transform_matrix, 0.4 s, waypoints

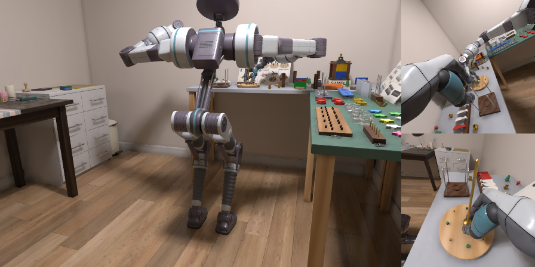R 673 -96 840, -41 12 -90, 31 95 -2, 8, tips 22 38 153, 23 78 154, 9 56 79. L 572 241 1088, 7 -37 -93, -19 91 -38, 32, tips 21 -32 153, 30 -84 155, 6 -84 154. Base. Camera -1533 -491 1032, 91 33 -26, 34 -94 -2
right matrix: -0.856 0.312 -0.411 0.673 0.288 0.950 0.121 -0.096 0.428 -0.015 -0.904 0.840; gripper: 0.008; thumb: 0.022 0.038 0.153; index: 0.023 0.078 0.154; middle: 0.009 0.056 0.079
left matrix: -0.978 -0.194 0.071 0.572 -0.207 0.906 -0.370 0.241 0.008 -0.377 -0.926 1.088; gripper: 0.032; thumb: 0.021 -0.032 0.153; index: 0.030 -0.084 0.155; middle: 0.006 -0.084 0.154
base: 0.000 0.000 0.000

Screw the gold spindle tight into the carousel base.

right matrix: -0.566 0.778 -0.273 0.672 0.707 0.628 0.325 -0.099 0.424 -0.009 -0.905 0.837; gripper: 0.000; thumb: 0.023 0.051 0.149; index: 0.026 0.064 0.150; middle: 0.009 0.055 0.079
left matrix: -0.978 -0.195 0.070 0.573 -0.207 0.906 -0.369 0.241 0.009 -0.375 -0.927 1.088; gripper: 0.031; thumb: 0.021 -0.031 0.153
